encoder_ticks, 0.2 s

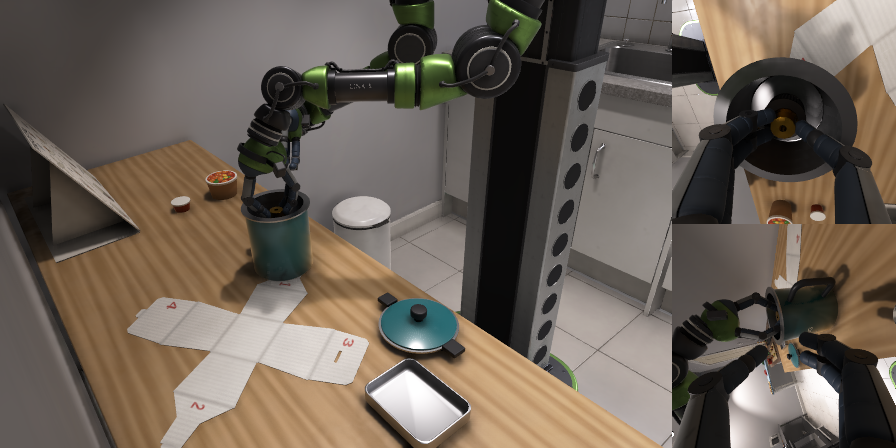R joints 52 -10 75 104 -109 70, 399 -254 994, 60 72 -34, -22 -26 -94, 34, tips 0 -26 145, 12 25 147, -12 25 146. L joints -42 20 71 -20 -62 -143, 505 -130 955, -9 1 -100, 98 -17 -9, 21, tips 0 20 145, 12 -18 146, -12 -18 147. Torso joints 815. Base. Camera 908 677 1440, -48 -71 -51, -80 59 -7
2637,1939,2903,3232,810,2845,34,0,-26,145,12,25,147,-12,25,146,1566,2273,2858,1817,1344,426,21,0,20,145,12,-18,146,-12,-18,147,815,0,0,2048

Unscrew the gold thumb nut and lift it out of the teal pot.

2637,1940,2903,3232,810,2845,34,0,-26,145,12,25,147,-12,25,147,1552,2294,2819,1726,1269,654,4,0,6,140,12,-9,143,-12,-10,144,815,0,0,2048
